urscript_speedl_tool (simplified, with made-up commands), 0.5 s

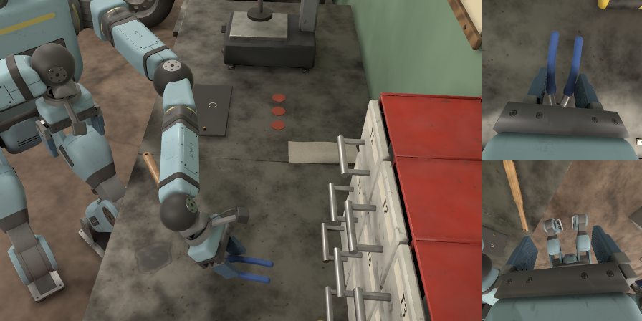R -339 661 768, 0 100 0, -76 0 -65, 94. L -11 880 615, 63 76 -14, -22 0 -98, 48. Camera 951, 0 69 73, 100 -1 0

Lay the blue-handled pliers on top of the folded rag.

right: speedl(in_tool([0.000, 0.002, -0.001, 0.00, 0.00, 0.00]), a=5)
right: rq_move(0)
left: speedl(in_tool([0.059, -0.214, 0.040, 0.05, 0.01, -0.06]), a=5)
left: rq_move(152)
